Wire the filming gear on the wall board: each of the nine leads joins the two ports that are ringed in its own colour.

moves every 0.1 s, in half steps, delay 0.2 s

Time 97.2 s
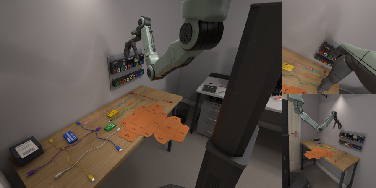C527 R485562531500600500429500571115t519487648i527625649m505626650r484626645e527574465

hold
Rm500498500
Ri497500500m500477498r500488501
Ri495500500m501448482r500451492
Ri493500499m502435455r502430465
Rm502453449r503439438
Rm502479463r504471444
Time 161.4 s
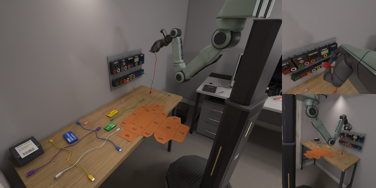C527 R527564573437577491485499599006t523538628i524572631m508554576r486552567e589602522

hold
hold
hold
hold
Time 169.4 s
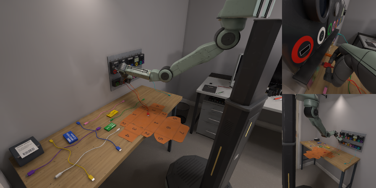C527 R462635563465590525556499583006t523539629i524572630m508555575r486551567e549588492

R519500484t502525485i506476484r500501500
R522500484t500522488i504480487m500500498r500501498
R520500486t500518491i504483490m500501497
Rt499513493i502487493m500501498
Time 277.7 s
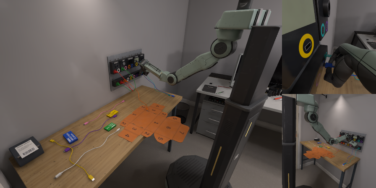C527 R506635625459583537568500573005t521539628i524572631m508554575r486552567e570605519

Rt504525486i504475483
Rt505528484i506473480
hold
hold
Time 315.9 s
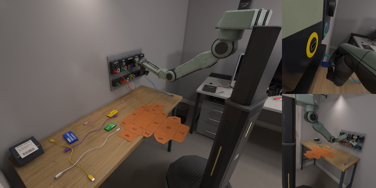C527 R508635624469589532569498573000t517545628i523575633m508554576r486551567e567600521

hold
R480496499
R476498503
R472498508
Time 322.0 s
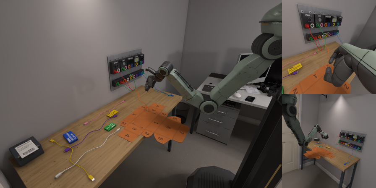C527 R512614484455589502503499600007t522538629i524575631m508553590r486548579e607618435

B501499506
R497502503 B505499512
B508500523
B510500534
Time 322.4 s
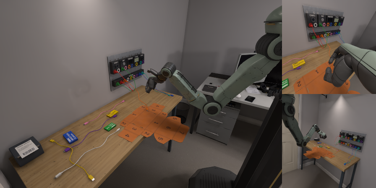C527 R512614479455589501500499600007t522538629i524575631m508553590r486548579e607618433

R498500496 B513500542
B515500549
R498500499 B518500556
B519501561
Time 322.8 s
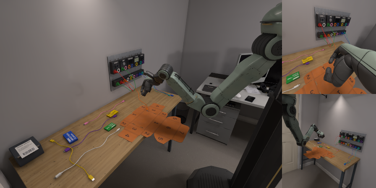C527 R501614463455589496490500599007t522538629i524575631m508553590r486548579e600618426

B520501565
R500500497 B521501565
B521501564
B519501564
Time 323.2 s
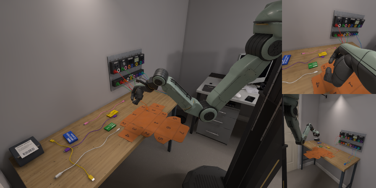C527 R487614432456589488472500596007t522538629i524575631m508553590r486548579e591618414

B518501560
B517501553
B515501546
B512500539
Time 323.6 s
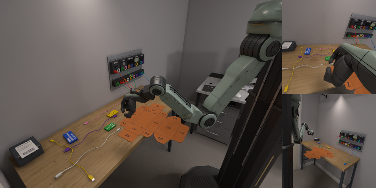C527 R478614400459589480455499589007t522538629i524575631m508553590r486548579e584618401

R500500503 B509500529
B506500518
R502498504 B503500508
B504500497
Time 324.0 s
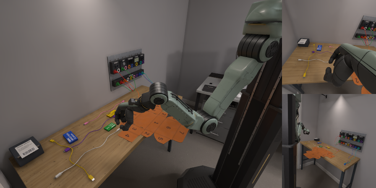C527 R476615380462589476446499584007t522538629i524575631m508553590r486548579e582618394

B508500486
B514500475
R495504503498502499500 B520499466
B526499458
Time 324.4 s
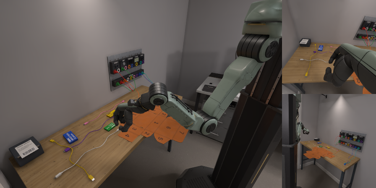C527 R474614383461589477447499585007t522538629i524575631m508553590r486548579e578618396

R497502503500500500500 B530499452
B533499447
B536498441
B537498439
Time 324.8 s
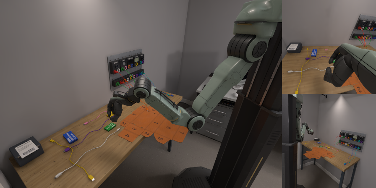C527 R458615406458589482460500592007t522538629i524575631m508553590r486548579e563618405

B537498440
R500500503 B536498441
R502498501 B533498444
B530498450
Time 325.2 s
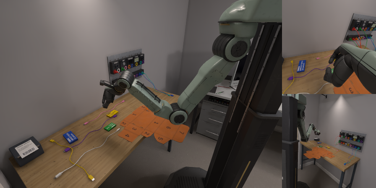C527 R443615441456589490478500598007t522538629i524575631m508553590r486548579e546618419

B526499458
B521499466
B515499474
R503498497 B509499484
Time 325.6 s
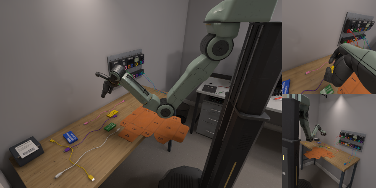C527 R436615469455589497492500600007t522538629i524575631m508553590r486548579e535618432

R502498494
hold
hold
hold
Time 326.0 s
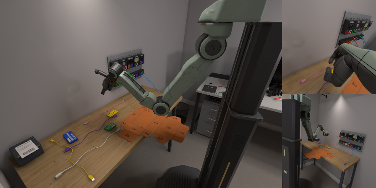C527 R435615476455589498496500600007t522538629i524575631m508553590r486548579e534618434

hold
hold
hold
hold
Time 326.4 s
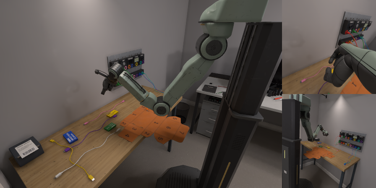C527 R435615476455589499496500600007t522538629i524575631m508553590r486548579e534618434

R494510482500496500500 B500500500
R487520463500490500500t501502499i500497499m500500499r500500499
R482532442500484500500t501501500i500499500m499500500r500500501
R478538425500480500500
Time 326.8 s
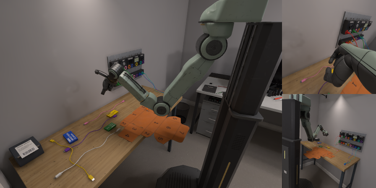C527 R435616473455589498494500600007t522538629i524575631m508553590r486548579e535619433

R476544415500478500500m500500501r500500501
R476544415500476500500
R476546415500476500500
R474546414499476502500
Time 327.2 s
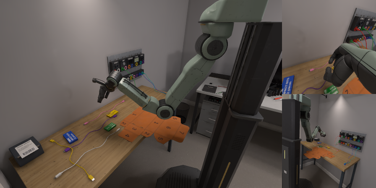C527 R430625456456589491479499598005t523539629i524574630m508553590r486548580e539621427

R473546415499476502500
R474544417500478500500
R476544415498478499500
R474544414497476500500
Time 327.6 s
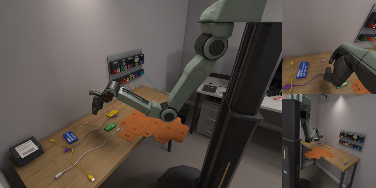C527 R424635437458589484462499592005t523539629i524574630m508553590r486548580e541622422

R473546415499476502500
R474546417500476500500
R476544415500476500500
R474544414499476502500
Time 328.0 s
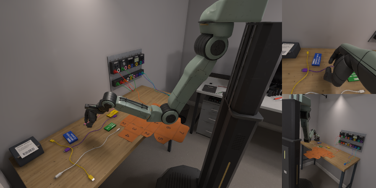C527 R419646417462590476446500584005t523539629i524574630m508553590r486548580e541622418

R473544415499478502500
R473544415499478502500
R473544415500476500500
R473542418500478500500
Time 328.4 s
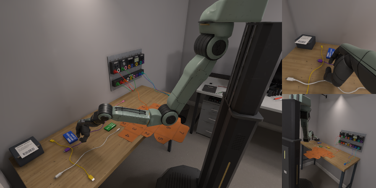C527 R413656398467590470432500573005t523539629i524574630m508553590r486548580e538620414

R474542427497482500500
R473542440499486502500
R477540459
R483532474499498502500
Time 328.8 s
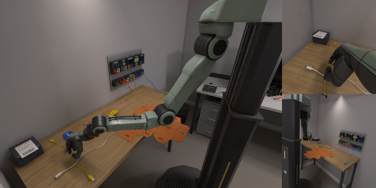C527 R408666380473590465422500562005t523539629i524574630m508553590r486548580e531615409

R491516489
hold
R499498502500500500500
hold
